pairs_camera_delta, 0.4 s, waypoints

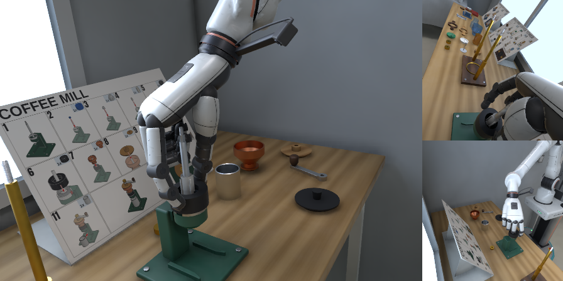R -32 68 511, 11 95 28, -91 21 -36, 16, tips -7 41 177, 47 95 177, 9 63 100, -14 58 89, -31 58 79. Base. Camera 1168, -8 -93 -35

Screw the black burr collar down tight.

position x=+0 y=+0 z=-1 rotation rx=+0.0 ry=+0.1 rz=-0.2 grip=-1 thumb thumb_x=+18 thumb_y=+1 thumb_z=-1 index index_x=-13 index_y=+1 index_z=-1 middle middle_x=+0 middle_y=+0 middle_z=-1 ring ring_x=+0 ring_y=+0 ring_z=+0 little little_x=+0 little_y=+0 little_z=-1 | base forward=+0 left=+0 turn_left=+0.0
